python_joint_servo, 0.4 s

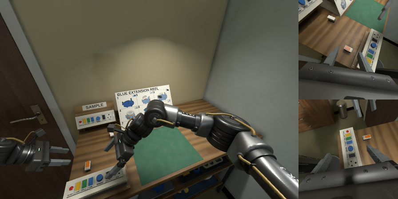R joints 85 -5 -83 85 -56 15 -115, 400 217 163, -33 63 -70, 88 48 1, 110. L joints 91 99 -98 127 -42 9 -105, 408 424 139, 49 -50 -71, -71 -70 1, 59. Torso joints 748. Base. Camera 140 13 610, 86 12 -49, 14 -99 0
right.servo_j([1.475, -0.091, -1.443, 1.485, -0.985, 0.256, -2.008])
right.gripper.move(0.110)
left.servo_j([1.584, 1.725, -1.707, 2.213, -0.725, 0.164, -1.841])
left.gripper.move(0.059)
torso.move(0.748)
base.move(0.000, 0.000, 0.000)

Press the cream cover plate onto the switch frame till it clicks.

right.servo_j([1.498, 0.005, -1.428, 1.525, -1.011, 0.318, -2.034])
